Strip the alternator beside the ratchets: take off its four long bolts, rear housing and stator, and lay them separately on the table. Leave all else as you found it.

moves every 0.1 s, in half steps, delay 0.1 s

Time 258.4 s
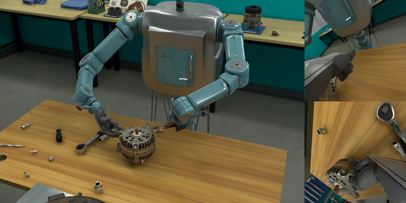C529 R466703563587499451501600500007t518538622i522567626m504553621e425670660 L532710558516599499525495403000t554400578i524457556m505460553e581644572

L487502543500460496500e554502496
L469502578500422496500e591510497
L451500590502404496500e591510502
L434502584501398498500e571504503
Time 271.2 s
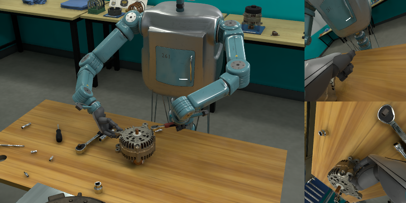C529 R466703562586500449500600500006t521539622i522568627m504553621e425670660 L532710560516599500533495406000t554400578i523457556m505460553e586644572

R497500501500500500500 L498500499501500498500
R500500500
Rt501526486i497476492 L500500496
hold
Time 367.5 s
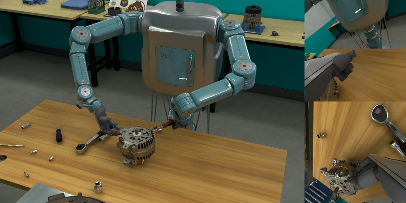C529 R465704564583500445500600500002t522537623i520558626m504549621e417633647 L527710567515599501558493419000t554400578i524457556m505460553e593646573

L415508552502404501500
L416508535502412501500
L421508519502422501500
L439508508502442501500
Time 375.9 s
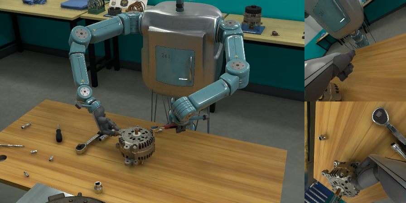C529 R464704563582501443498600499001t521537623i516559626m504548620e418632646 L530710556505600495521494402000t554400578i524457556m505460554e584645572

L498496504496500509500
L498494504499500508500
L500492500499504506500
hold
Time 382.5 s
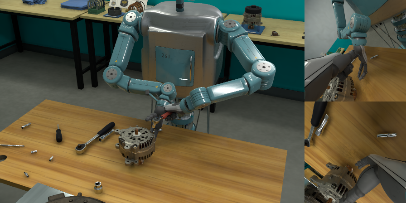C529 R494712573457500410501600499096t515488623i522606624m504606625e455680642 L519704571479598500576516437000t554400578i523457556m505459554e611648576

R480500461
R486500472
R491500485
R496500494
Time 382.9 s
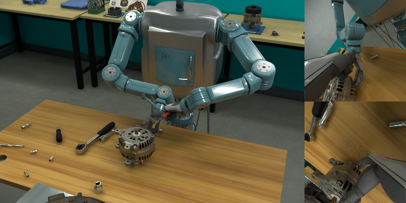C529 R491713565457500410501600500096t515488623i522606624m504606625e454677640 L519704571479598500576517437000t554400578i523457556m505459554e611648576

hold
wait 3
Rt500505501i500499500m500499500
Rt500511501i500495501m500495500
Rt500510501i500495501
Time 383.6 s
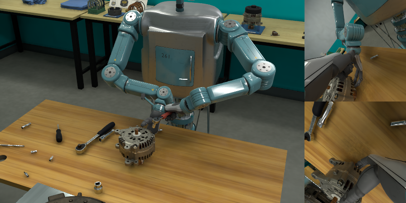C529 R490712565457500410501600500096t515490623i522605624m504605625e454677640 L519704571479598500576517437000t554400578i523457556m505459554e611648576

Rt500508501i500492501m500495500
Rt500502500m500495500
Rt500501501i500495500m500495500
Ri500496500m500495500
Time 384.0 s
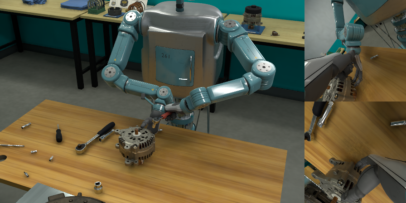C529 R490712565457500410501600500086t515496624i521596626m504598625e454677640 L519704571479598500576517437000t554400578i523457556m505459554e611648576

Ri500501500m500495500
Rt500501500m500495500
Rt500509501i500494500m500498500
Rt501527501i499482501m500492500
Rt502546497i499471499m500485499
Rt503556491i499464497m500481498
hold
Rt504555490i499463496m501480498
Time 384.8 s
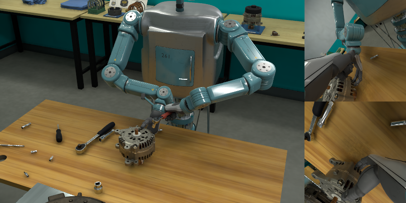C529 R490712565457500410501600499080t515499625i521594625m504594625e454677640 L519704571479598500576517437000t554400578i523457556m505459554e611648576

hold
hold
Rm500480498
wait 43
R497500501500496500500
R495500502500490500500
R489500504500482500500t503554490
R484502506500476500500
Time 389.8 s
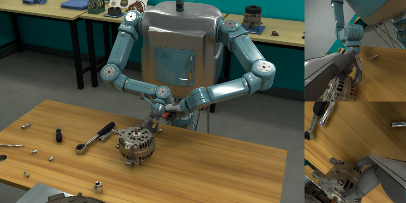C529 R490712565460500408501600500080t515499625i522594625m504594625e452677641 L519704571479598500576517437000t554400578i523457556m505459554e611649576

R480502506500470500500
R476502505500466500500
R474502504500462500500
R475502502500462500500
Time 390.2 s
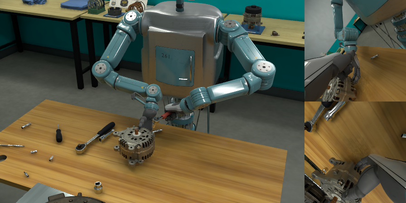C529 R487712566480500402501600500080t515499624i521594625m504594625e440673645 L519704571479598500576517437000t554400578i523457556m505459554e611648576

R476502500500462500500
R477502498499462502500
R475502497499462502500
R476502496500462500500
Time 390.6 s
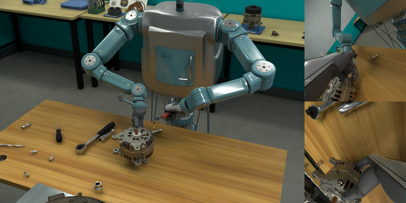C529 R483712566507500400501600500080t515499624i521594625m504594625e427666651 L519704571479598500576517437000t554400578i523457556m505459554e611649576

R475502493500462500500
R477502492500462500500
R478502490500462500500
R479502488499462502500
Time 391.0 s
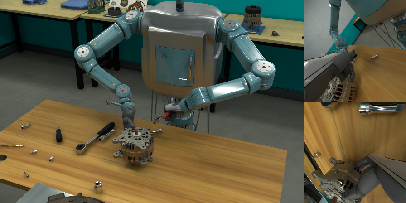C529 R479712565534500406501600500080t515499624i521594625m504594625e419657655 L519704571479598500576517437000t554400578i523457556m505459554e611649576

R478502486499462502500
R480502487500462500500
R481502485500464500500
R481502483500464500500
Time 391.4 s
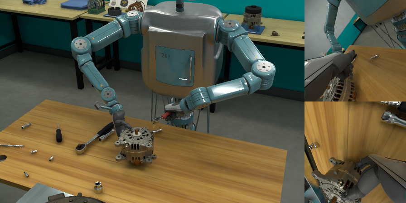C529 R476712563559500419501600500080t515499624i521593625m504594625e417646651 L519704571479598500576516437000t554400578i523457556m505459554e611648576

R484502482500462500500
R485502480500462500500
R489500482500466500500
R491500485497472501500
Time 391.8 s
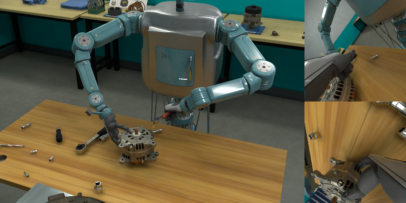C529 R473712560578500438501600500080t515499624i521593625m504594625e421639643 L519704571479598500576516437000t554400578i523457556m505459554e611648576

R494500489497480501500
R497500492500488500500
R499500497500494500500
hold
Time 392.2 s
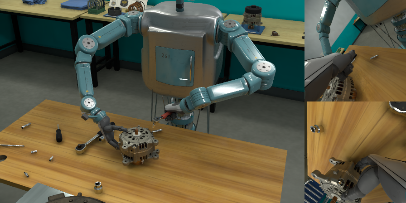C529 R471712559587500451500600500080t515499624i521594625m504594625e426640638 L519704571479598500576516437000t554400578i523457556m505459554e611648576

hold
hold
hold
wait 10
L501512498500498500500
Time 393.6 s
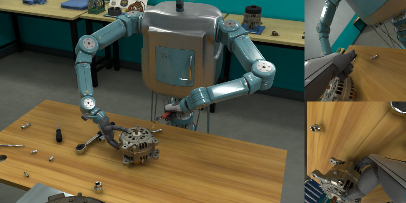C529 R471712559587500451500600500080t515499624i521594625m504594625e426640638 L519704571479598500576517437000t554400578i523457556m505459554e611648576

L502526495
L501532494502496501500
L501528494503496499500
L503526499503498497500
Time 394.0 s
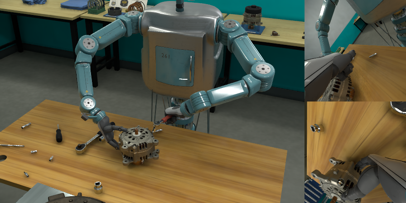C529 R471712559587500451500600500080t515499624i521594625m504594625e426640638 L519709570479598501577517438000t554400578i523457556m505459554e610651577

L501520503506500496500
L503516503509502495500
L505512504510502492500
L504510506510500492500
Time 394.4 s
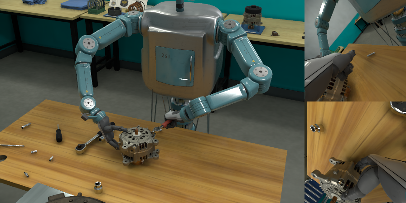C529 R471712559587500451500600500080t515499624i521594625m504594625e426640638 L519713571482598505578518440000t554400578i523457556m505459554e608653577

L502506505510498492500
L505504502508498493500
L504502500504498495500
L502504501501502498500
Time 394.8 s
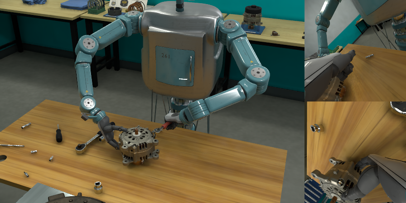C529 R471712559587500451500600500080t515499624i521594625m504594625e426640638 L520715572487598512579517441000t554400578i523457556m505459554e606654577

L499504502500506500500
L497502501500508500500
L495500498500508500500
Rt502554491 L496500498500510500500
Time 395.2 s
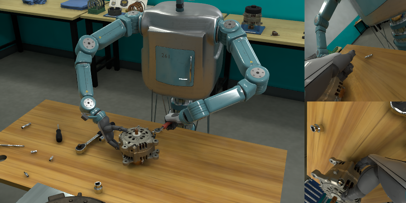C529 R471712559587500451500600500080t515499624i521594625m504594625e426640638 L520715572487598512577517439000t554400578i524457556m505459553e605654577

L497502503500510500500e486496496
L497500503500508500500e486494496
L496500498500508500500
L496500498500508500500
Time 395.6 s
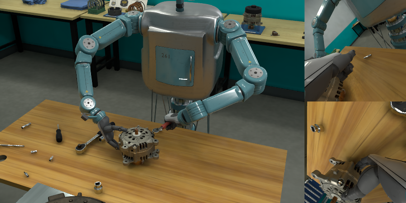C529 R471712558587500451500600500080t515499624i521594625m504594625e426640638 L520715572487598512573518434000t554400578i524457556m505460553e603654576

L497500501500508500500
hold
hold
hold
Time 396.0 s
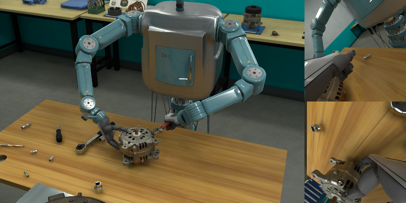C529 R471712559587500451500600500080t515499624i521594625m504594625e426640638 L520715572487598512571518432000t554400578i524457556m505460553e602654576

L498496504501500487500
L500494504502498477500
L501492503500498476500
L504494500497502477500
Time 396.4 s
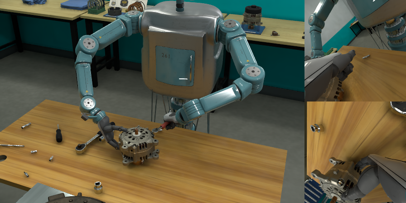C529 R471712559587500451500600500080t515499625i521594625m504594625e426640638 L520714572496599512574512433000t554400578i524457556m505460553e601652575

L505492498497502477500
L505492498497502477500
L503490497498502479500
L504492495499502482500
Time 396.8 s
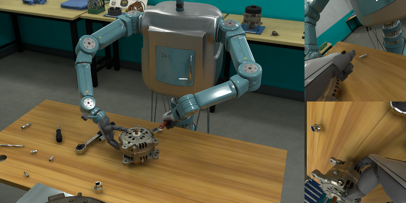C529 R471712559587500451500600500080t515499625i521594625m504594625e426640638 L522713571510599509574499433000t554400578i524456557m505460553e597648573

L504492495499504487500
L504496495500506491500
hold
hold
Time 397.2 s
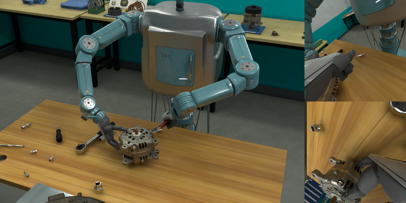C529 R471712559587500451500600500080t515499625i521594625m504594625e426640638 L523711571517598508573493432000t554400578i524457557m505460553e594646573

hold
L496500505502494496500
L490502508501488498500
L488502512501486498500
L489502510501486498500e499494497
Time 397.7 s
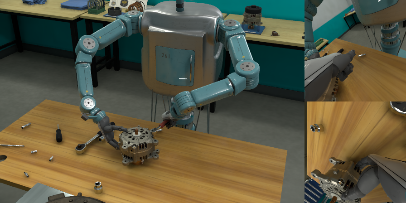C529 R471712559587500451500600500080t515499625i521594625m504594625e426640638 L522712571517598508575493435000t554400578i524457557m505460553e595646573

Ri499462496 L487502509503486499500
L485500509503486499500
L484502506502486496500
L481502507502484496500
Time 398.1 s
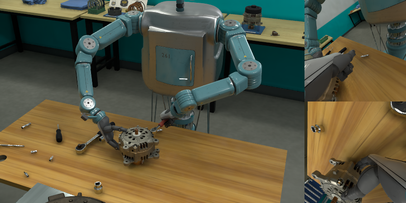C529 R471712558587500451500600500080t516499625i522594625m504594625e426641638 L521712574515598510581494442000t554400578i524457556m505460553e597646573

Rt500554491 L480502504502484496500
L479502504502484495500
hold
L485500495505492494500
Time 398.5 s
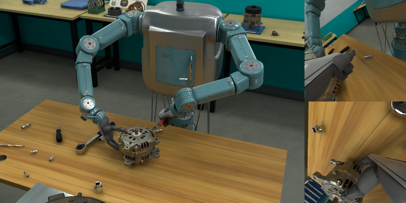C529 R471712558587500451500600500080t517499625i522594625m505594625e426641638 L519712576513599510586494450000t554400578i524457556m505460553e598646573

hold
Rt498554490
hold
Re493506506 L485500493504494491500
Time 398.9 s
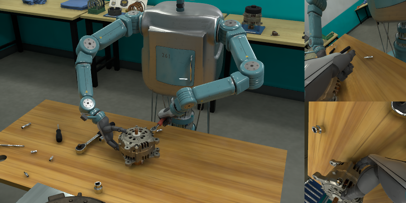C529 R471712558587500451500600500080t518499625i522594625m505594625e426641638 L518712577512599510587495451000t554400578i524458556m505460553e599646573

L483500494503492488500
L480500495503490488500
R507502510t497553491m500479498 L478502495504490491500
R508502510e494504508 L478502495504490491500
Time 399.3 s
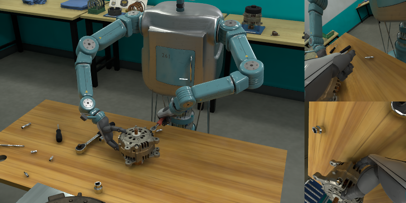C529 R470712557587500451500600499080t518500625i523594625m505595625e426642639 L517711577512599510588493454000t554400578i524458556m505460553e598645573

Rt501555490i498463496m499480498 L479504493504490491500
R510502511 L477502492507490490500
L476504494507488490500
R510502511 L475504493507488490500
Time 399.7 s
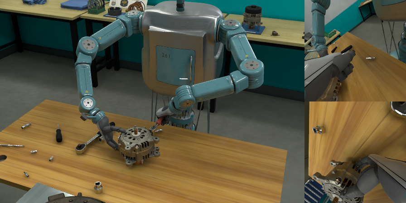C529 R470712558587499450500600499080t522500625i524595625m506595625e425643640 L516711578511599510590494457000t554400578i524458555m505460553e599645573

R511502514 L475506491505488489500
L476508489505490489500
L476506489508490488500
L479506488508490488500
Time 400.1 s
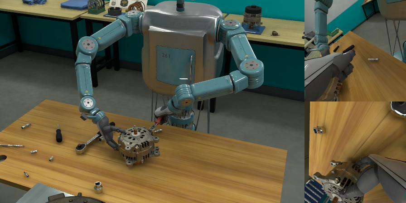C529 R470712558587499450500600498080t523500625i524595625m506595625e425643640 L514711579509599510592495462000t554400578i524458555m505460552e598645573

hold
hold
hold
L482508487508494488500
L480508487508492488500
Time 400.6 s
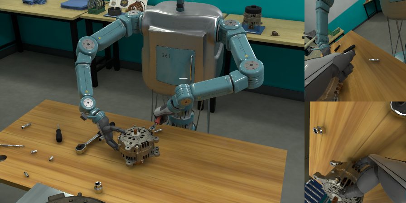C529 R470712558587499450500600498080t523500625i524595625m506595625e425643640 L513711579509599510593495464000t554400578i524458555m505460552e598645573

R512502512 L477508488508490488500
L477506488508490488500
L475506487508490488500
L476506489508490488500
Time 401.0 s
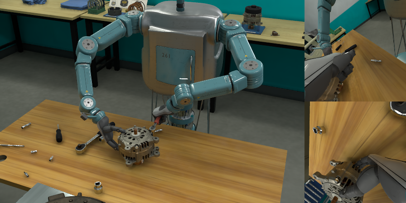C529 R470712558587499450500600498080t523500625i524595625m506595625e425643640 L512711580508599511595496468000t554400578i524458555m505460552e598645573

L479506488508492488500
Rt497554490 L480506491508492488500
hold
Rt499554490
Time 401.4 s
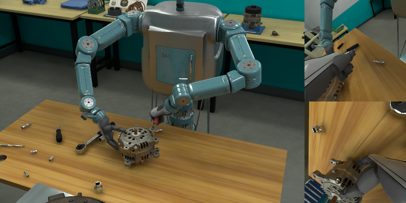C529 R471712558587499450500600499080t522500625i524595625m505595625e425643640 L509711580509599512596495473000t554400578i524457556m506460552e596645572

L492504490
hold
L493506492503502493500
L501504492503512493500
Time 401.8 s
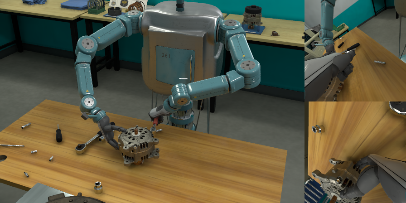C529 R471712559587500450500600499080t521500625i523595625m505595625e425642640 L509711579509599513597494475000t554400578i524457556m506460553e595645572

Rt501554490 L518504489503528493500e487500499
R502504501 L540502479504548495500e492502499
R501502498 L562502464501568498500e494504499
R499502497t504555490 L565500453501576498500
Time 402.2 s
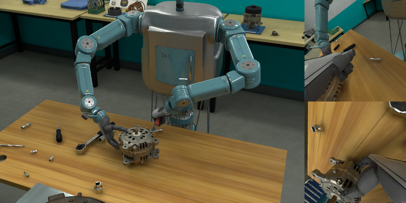C529 R471712559587500451500600499080t519500625i523595625m504595625e424642640 L513712577512599511591493459000t554400578i524457556m506460553e596645572

R500504496 L554498448503574497500
L541500448503568497500
L533500442503566497500
R501502498t505555490 L526500437504566495500
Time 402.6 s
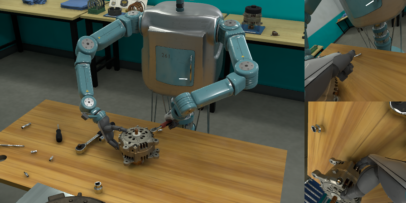C529 R471712559587500451500600499080t519500625i523594625m504595625e425642640 L526712567515599503560494420000t554400578i524457556m505460553e592646572

L518498436502566495500
L510500443502558496500
Rm500480498 L503500455502546496500
Rt506555490 L499500462502538495500
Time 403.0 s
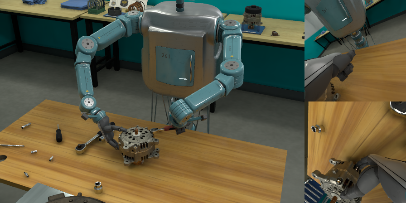C529 R471712559587500451499600499080t519500625i523594625m504595625e425642640 L531712554515599497519494402000t554400578i524457556m505460553e577645573

L497500468502532495500
Rt506555489i497463496 L495500491500510496500
L495500522499484497500
L492502542499462497500e575498475
